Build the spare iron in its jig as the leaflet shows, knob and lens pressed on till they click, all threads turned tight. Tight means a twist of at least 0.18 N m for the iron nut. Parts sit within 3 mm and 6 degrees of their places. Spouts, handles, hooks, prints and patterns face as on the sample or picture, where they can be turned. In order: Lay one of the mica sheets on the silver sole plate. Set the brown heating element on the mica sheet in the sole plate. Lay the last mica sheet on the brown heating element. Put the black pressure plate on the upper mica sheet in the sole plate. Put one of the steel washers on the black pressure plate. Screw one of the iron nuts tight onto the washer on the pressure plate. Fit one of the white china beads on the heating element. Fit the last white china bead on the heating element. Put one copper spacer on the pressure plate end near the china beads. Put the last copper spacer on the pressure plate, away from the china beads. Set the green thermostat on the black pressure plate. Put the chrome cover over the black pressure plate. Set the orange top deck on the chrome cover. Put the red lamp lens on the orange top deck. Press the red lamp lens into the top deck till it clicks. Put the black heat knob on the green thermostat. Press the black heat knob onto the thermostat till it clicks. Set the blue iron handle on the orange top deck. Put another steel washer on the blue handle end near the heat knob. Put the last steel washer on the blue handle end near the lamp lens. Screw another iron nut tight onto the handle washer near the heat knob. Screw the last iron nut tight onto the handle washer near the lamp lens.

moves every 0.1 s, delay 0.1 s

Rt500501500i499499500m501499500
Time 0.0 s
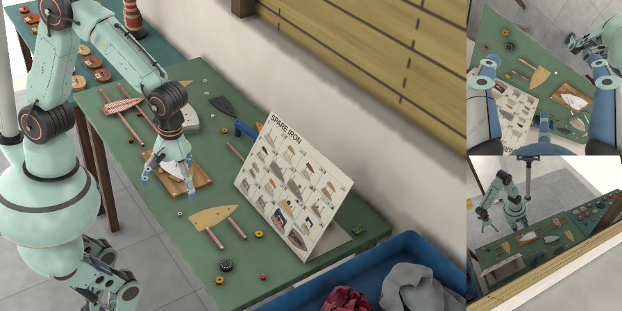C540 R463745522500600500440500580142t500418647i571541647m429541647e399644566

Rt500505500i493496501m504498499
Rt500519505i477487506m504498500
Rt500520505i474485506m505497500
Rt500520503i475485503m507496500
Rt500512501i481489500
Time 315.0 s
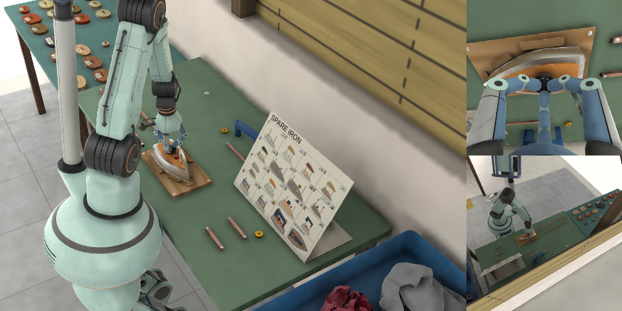C540 R448793616500600500510500600012t500486633i512507632m488507632e444653578

R500507499
R500509500
R500512500
R500515500t500499501i501500501m499500501
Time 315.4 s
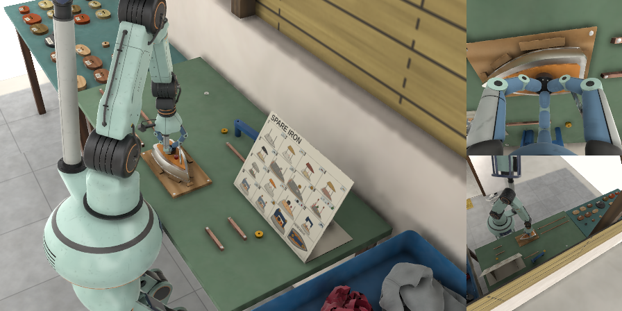C540 R448794616500600500510500600012t500486631i512507631m488507631e444653579

R500518500t500501501i498498500m502498500
R500519500t500503500i495497499m505497499
R501520500t500504501i495496499m505496499
hold
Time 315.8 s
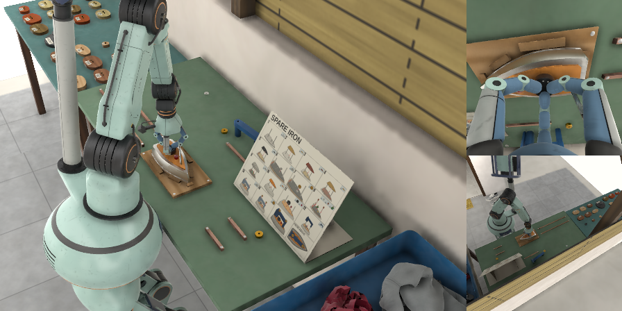C540 R448796615500600500510500600008t500487627i510506627m491506627e444654580

Ri498499503m501499503
hold
hold
R501506500t500499505i499500504m500500504
R501496500t500495506i503502505m496502505
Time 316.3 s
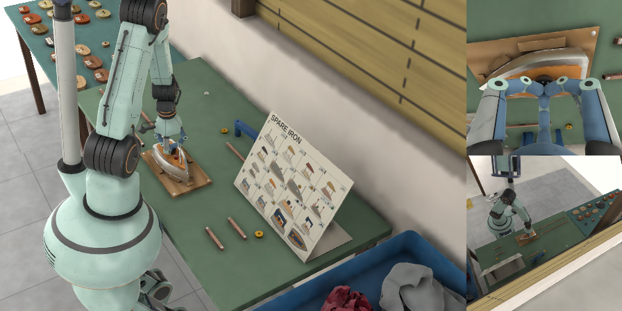C540 R448796615500600500510500600003t500490625i508505625m492504625e444654581

R500491500t500490505i508505505m491505505
R500488500t500490504i510506504m490506504
R500488500t500493502
R500491500
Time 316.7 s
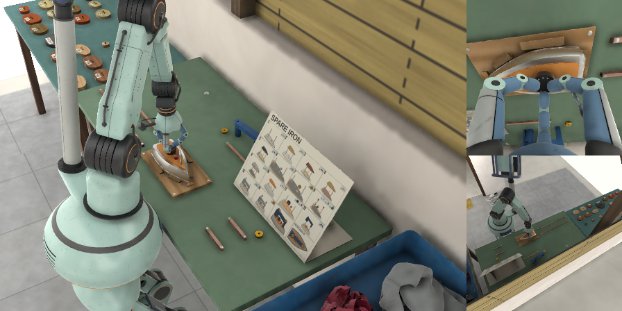C540 R448793615500600500510500600017t500482632i514508631m486508631e443652577

R500496500
hold
hold
R500500500
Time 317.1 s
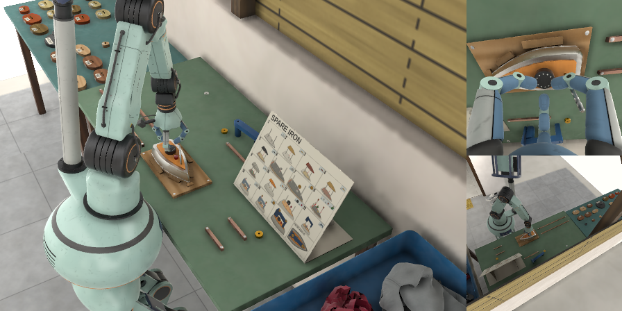C540 R448790616500600500510500600026t500479633i518510632m482510632e443651575

R500499500t500495500i505503500m495503500
R500492500t500489500i510506500m490506500
R500484500i509505500
R501471500
R504462502500502500500
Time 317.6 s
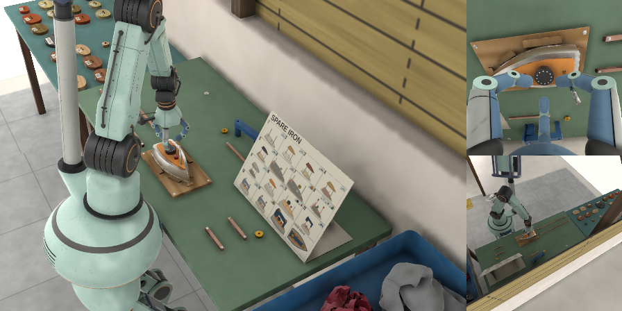C540 R448787616500600500510500600043t500470633i525515632m475514632e442649572

R518470507500506500500
R534486513500510500500
R543500518499513500500
R545508519499514500500
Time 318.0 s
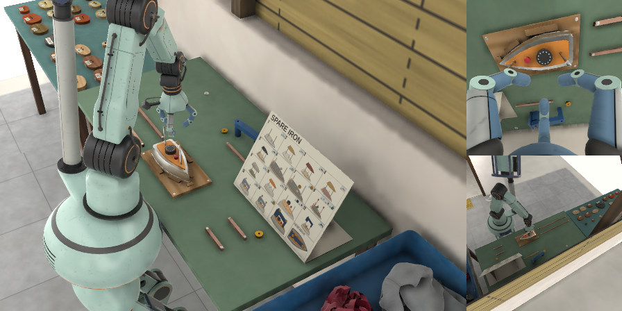C540 R456774618500600500518500598048t500468633i527516633m472516632e441646564

R546512518500514499500
R546512517500514499500
R545511518500514499500
R546512518500514499500
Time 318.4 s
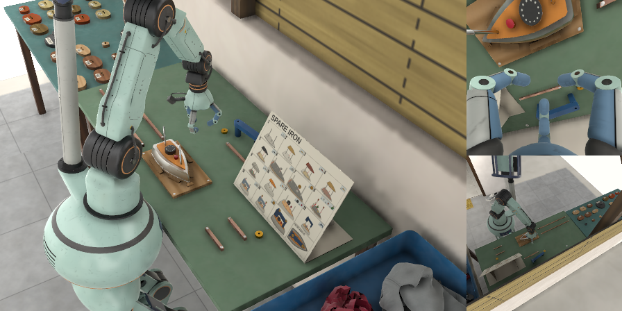C540 R475778626499600499538501592048t500468633i527516633m472516632e451652573

R546512518501514499500
R545511518501514499500
R545511518500514499500
R546512518500514499500
